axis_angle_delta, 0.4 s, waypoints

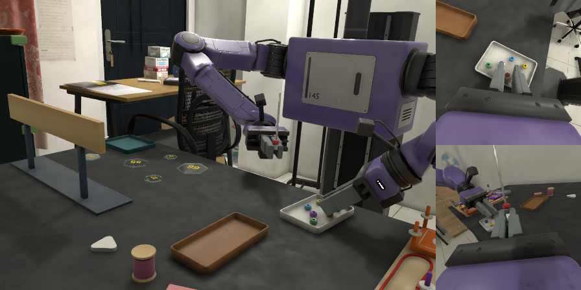R 458 45 86, 68 73 0, 73 -68 0, 9. L 495 201 32, 18 -72 -67, -97 -24 0, 20. Camera 1087 475 320, -70 -66 -29, -70 72 4

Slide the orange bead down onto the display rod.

right position: 0.0 0.0 0.0; gripper: 0.0
left position: 0.0 0.0 -0.8; rotation: -0.91 -0.40 0.13 0.5
